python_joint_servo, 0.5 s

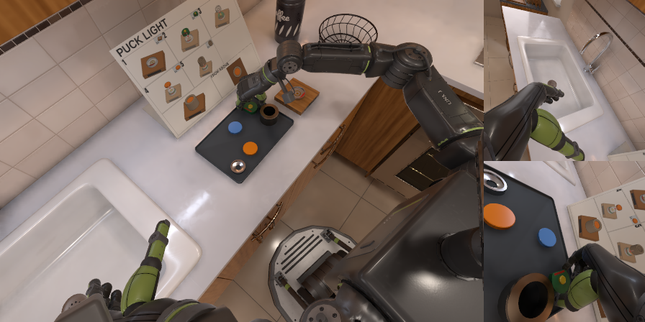R joints 92 28 -88 77 90 -55 -13, 603 -56 21, 14 -8 -99, 50 86 0, 28, tips 15 16 125, 15 75 126, 6 43 74, -10 40 66, -21 39 60. L joints 41 130 13 124 -72 89 -36, 305 376 350, 80 -19 -56, 0 -95 32, 96, tips 15 12 123, 21 -106 124, 4 -106 125, -13 -107 122, -28 -104 102. Torso joints 345. Base. Camera 183 267 684, 38 -24 -90, -62 -78 -5
right.servo_j([1.605, 0.484, -1.537, 1.346, 1.568, -0.960, -0.229])
right.gripper.move(0.028)
right.move_thumb(0.015, 0.016, 0.125)
right.move_index(0.015, 0.075, 0.126)
right.move_middle(0.006, 0.043, 0.074)
right.move_ring(-0.010, 0.040, 0.066)
right.move_little(-0.021, 0.039, 0.060)
left.servo_j([0.714, 2.269, 0.231, 2.164, -1.261, 1.552, -0.629])
left.gripper.move(0.096)
left.move_thumb(0.015, 0.012, 0.123)
left.move_index(0.021, -0.106, 0.124)
left.move_middle(0.004, -0.106, 0.125)
left.move_ring(-0.013, -0.107, 0.122)
left.move_little(-0.028, -0.104, 0.102)
torso.move(0.345)
base.move(0.000, 0.000, 0.000)

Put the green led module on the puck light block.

right.servo_j([1.633, 0.481, -1.487, 1.316, 1.644, -1.031, -0.340])
right.gripper.move(0.012)
right.move_thumb(0.016, 0.030, 0.123)
right.move_index(0.017, 0.060, 0.122)
right.move_middle(0.006, 0.043, 0.069)
right.move_ring(-0.010, 0.040, 0.061)
right.move_little(-0.020, 0.040, 0.055)
